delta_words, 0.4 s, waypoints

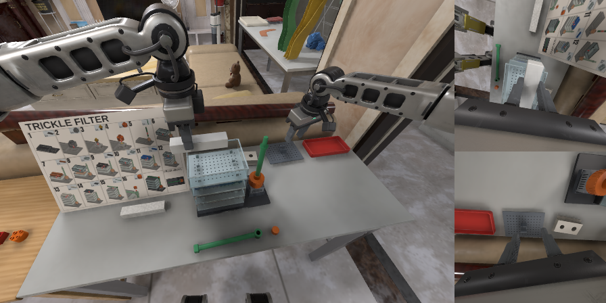R 235 399 438, -7 99 12, -89 0 -46, 44. L -92 272 288, -1 100 -1, -19 0 98, 28. Base. Camera 1314, 0 74 68, 100 0 0

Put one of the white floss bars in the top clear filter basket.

R right 4 down 76 away 55 tipaway 2 cw 15 L right 32 down 16 away 17 tipaway 1 close 28 B500500500
